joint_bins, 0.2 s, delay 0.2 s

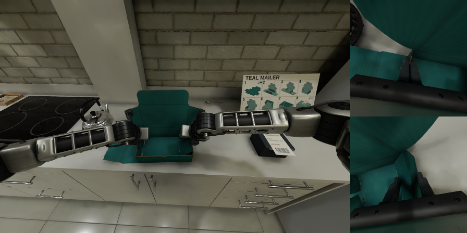R joints 79 32 -103 106 -129 60 89, 472 -58 876, 41 19 -89, 1 -98 -20, 40. L joints 57 44 -81 112 -152 73 74, 495 163 876, 60 1 -80, 1 -100 0, 2. Torso joints 443. Base. Head 0 41. Camera 124 0 1324, 75 0 -66, 0 -100 0

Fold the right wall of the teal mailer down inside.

127 129 125 128 123 130 128 55 128 128 128 128 128 128 128 0 128 128 128 128 128 128
